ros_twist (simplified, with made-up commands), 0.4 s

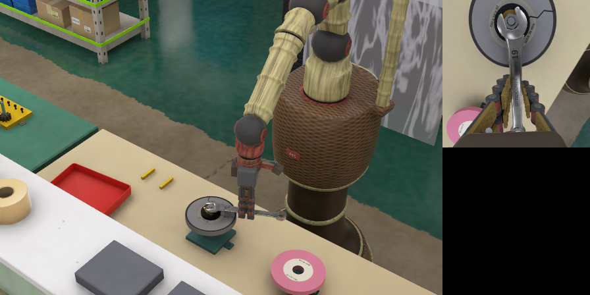R 646 160 129, 2 1 -100, -85 -52 -2, 19. Camera 1714 1014 1431, -59 -52 -62, -67 74 0

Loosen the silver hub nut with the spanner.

twist: {linear: {x: -0.057, y: -0.052, z: -0.002}, angular: {x: -0.01, y: -0.01, z: 0.73}}
gripper: {position: 0.000}
